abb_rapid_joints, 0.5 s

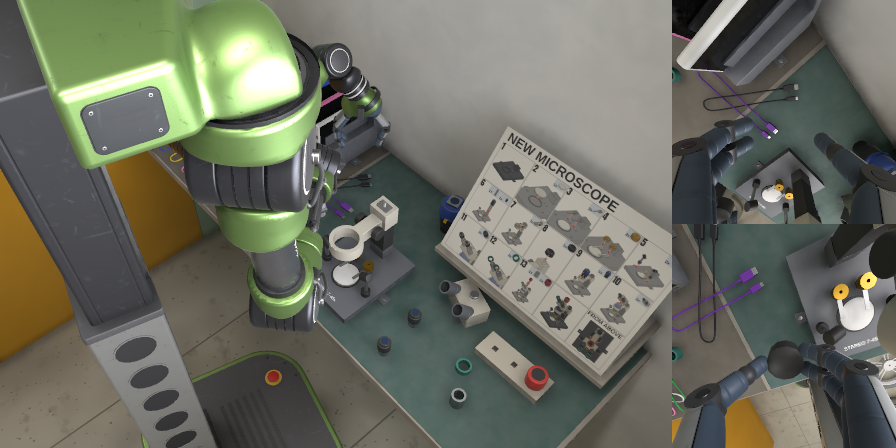R joints -56 3 84 24 -51 139, 318 192 861, 5 4 -100, -5 -100 -5, 31, tips 0 -24 144, 12 24 146, -12 24 146. L joints 17 -1 95 32 -69 126, 502 297 895, 0 0 -100, 85 -53 0, 66, tips 0 42 145, 12 -41 147, -12 -41 147. Torso joints 764. Base. Camera -59 -692 1991, 28 56 -78, 89 -45 0
T_ROB_R: MoveAbsJ [-56.3,3.3,84.2,24.1,-50.7,139.2], vmax, fine, tool0;
T_ROB_R: g_MoveTo 31.4;
T_ROB_R: Set_thumb [0.0,-24.4,144.4];
T_ROB_R: Set_index [11.5,23.9,146.5];
T_ROB_R: Set_middle [-11.5,24.3,146.4];
T_ROB_L: MoveAbsJ [17.4,-0.5,94.9,31.7,-69.1,125.8], vmax, fine, tool0;
T_ROB_L: g_MoveTo 65.6;
T_ROB_L: Set_thumb [0.0,41.8,145.4];
T_ROB_L: Set_index [11.5,-41.2,146.5];
T_ROB_L: Set_middle [-11.5,-40.6,147.0];
Set_torso [764.4];
Set_base [0.0,0.0,0.0];

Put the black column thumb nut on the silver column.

T_ROB_R: MoveAbsJ [-40.9,3.7,99.1,26.5,-70.4,134.2], vmax, fine, tool0;
T_ROB_R: g_MoveTo 16.4;
T_ROB_R: Set_thumb [0.0,-9.7,139.3];
T_ROB_R: Set_index [11.5,10.0,142.6];
T_ROB_R: Set_middle [-11.5,10.3,142.5];
T_ROB_L: MoveAbsJ [17.4,-0.5,94.9,31.6,-69.1,125.8], vmax, fine, tool0;
T_ROB_L: g_MoveTo 66.0;
T_ROB_L: Set_thumb [0.0,42.0,145.4];
T_ROB_L: Set_index [11.5,-41.9,146.5];
T_ROB_L: Set_middle [-11.5,-40.9,147.0];
